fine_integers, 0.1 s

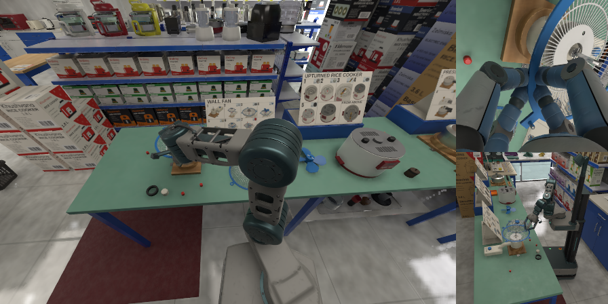R 450 421 1047, 46 21 -86, 87 -30 39, 0, tips 0 -10 156, 13 0 155, 0 9 157, -12 0 157. Base. Head 7 47. Camera 20 174 1556, 68 9 -73, 13 -99 0
44953,42075,104701,23135,17863,7792,0,0,-957,15623,1263,0,15469,0,901,15694,-1187,0,15659,0,0,0,1309,8123

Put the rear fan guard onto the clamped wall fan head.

45016,42057,104481,23117,17845,7865,0,-100,940,14426,-940,-200,13971,-400,-1999,13595,1906,-200,13372,0,0,0,1309,8123
